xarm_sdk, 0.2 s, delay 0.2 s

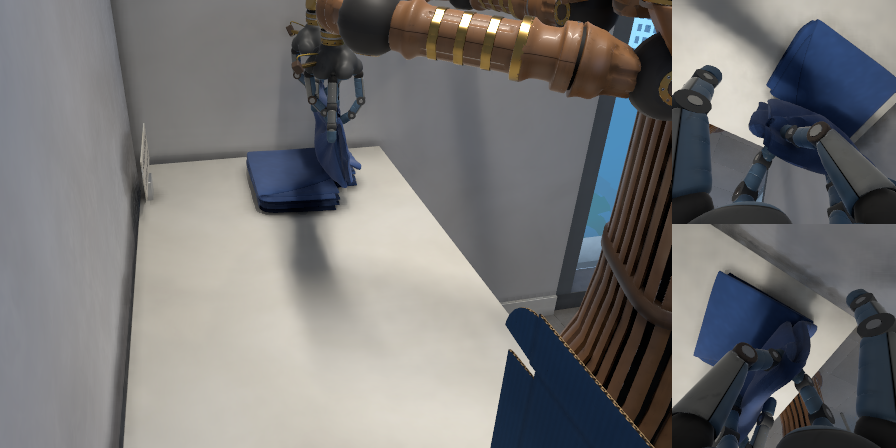R 675 -482 218, 0 0 -100, -100 -5 0, 4, tips 0 -7 174, 116 0 177, 0 16 173, -116 0 177. L 614 -283 217, -1 0 -100, 100 6 -1, 7, tips 0 6 176, 115 0 177, -1 -20 174, -116 0 177. Base. Camera 482 1159 740, 7 -87 -49, -100 -9 1
right.set_servo_cartesian([675.0, -481.7, 217.6, 180.0, 0.0, -86.9])
right.set_gripper_position(18)
right.move_thumb(0.0, -7.4, 174.2)
right.move_index(115.8, 0.0, 176.8)
right.move_middle(0.1, 16.4, 173.5)
right.move_ring(-116.0, 0.0, 176.7)
left.set_servo_cartesian([614.0, -283.2, 216.8, -179.6, -0.3, 93.2])
left.set_gripper_position(30)
left.move_thumb(0.0, 5.9, 176.2)
left.move_index(115.5, 0.0, 177.1)
left.move_middle(-0.8, -20.5, 173.8)
left.move_ring(-115.8, -0.1, 177.2)
base.move(0.0, 0.0, 0.0)

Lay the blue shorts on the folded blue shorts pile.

right.set_servo_cartesian([691.3, -477.0, 200.3, 180.1, -0.1, -86.9])
right.set_gripper_position(0)
right.move_thumb(0.0, 11.4, 159.9)
right.move_index(116.4, 0.0, 176.7)
right.move_middle(0.0, -12.0, 153.4)
right.move_ring(-116.3, 0.0, 176.6)
left.set_servo_cartesian([629.0, -278.3, 200.7, -179.7, -0.2, 93.2])
left.set_gripper_position(0)
left.move_thumb(0.0, -17.8, 158.3)
left.move_index(116.0, 0.0, 177.3)
left.move_middle(-0.4, 9.7, 153.1)
left.move_ring(-115.9, -0.1, 177.0)
